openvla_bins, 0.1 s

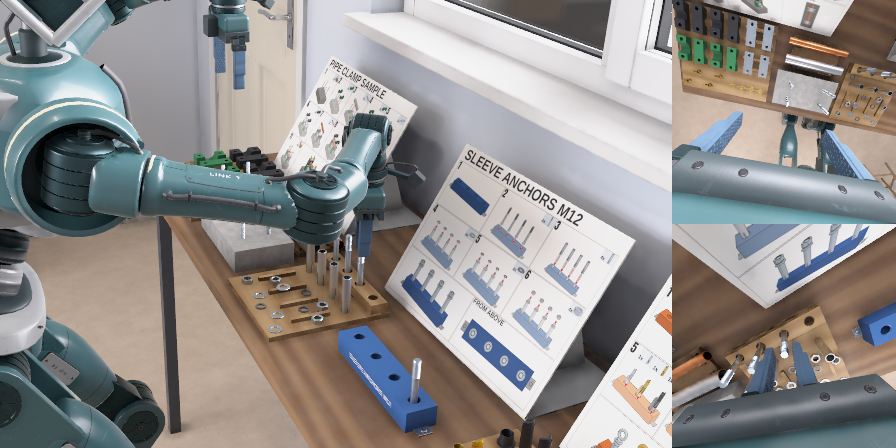R 46 38 1540, -5 91 42, 14 42 -90, 24. L -204 -287 1682, -3 91 42, 40 40 -82, 110. Base. Camera 1547, 4 -91 -42

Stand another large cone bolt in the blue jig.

127 129 128 128 128 128 56 128 128 128 128 128 128 255 128 128 128
